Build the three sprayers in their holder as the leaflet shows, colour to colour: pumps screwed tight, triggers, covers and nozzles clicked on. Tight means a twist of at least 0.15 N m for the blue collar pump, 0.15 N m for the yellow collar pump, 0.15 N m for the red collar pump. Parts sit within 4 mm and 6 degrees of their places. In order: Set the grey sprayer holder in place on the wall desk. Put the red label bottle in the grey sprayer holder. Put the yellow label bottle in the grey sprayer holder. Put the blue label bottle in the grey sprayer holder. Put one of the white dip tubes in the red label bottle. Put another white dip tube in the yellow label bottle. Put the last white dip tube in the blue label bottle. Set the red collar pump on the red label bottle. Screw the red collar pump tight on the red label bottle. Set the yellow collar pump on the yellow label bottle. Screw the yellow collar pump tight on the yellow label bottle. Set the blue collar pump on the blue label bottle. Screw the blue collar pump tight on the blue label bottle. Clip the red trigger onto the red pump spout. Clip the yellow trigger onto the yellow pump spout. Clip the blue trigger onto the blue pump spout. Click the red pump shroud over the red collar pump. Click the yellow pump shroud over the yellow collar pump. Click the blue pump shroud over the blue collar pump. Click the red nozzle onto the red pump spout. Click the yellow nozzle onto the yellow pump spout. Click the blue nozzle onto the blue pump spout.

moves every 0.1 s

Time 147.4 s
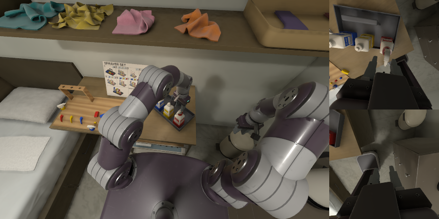C556 R599662317500600500599500490031e570553281 L521671364500600501567501426040e491572318

L463493507499501500500
L452501509499501500500
L445507510500502500500
L441510511
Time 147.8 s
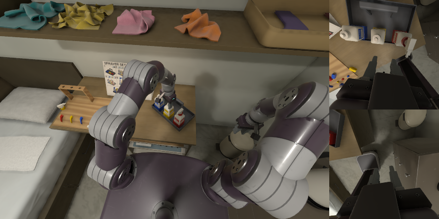C556 R599662317500600500599500490031e570553281 L500673368500600500566500425040e481569320

L442509510500501501500
L452507508500501501500
L465504506
L481501503
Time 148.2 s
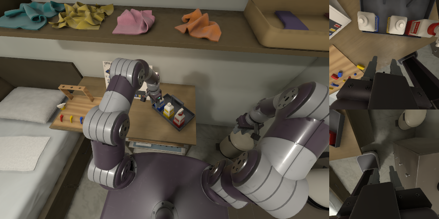C556 R599662317500600500599500490031e570553281 L481675372500600499565499424040e470569323

hold
L499499499
hold
hold
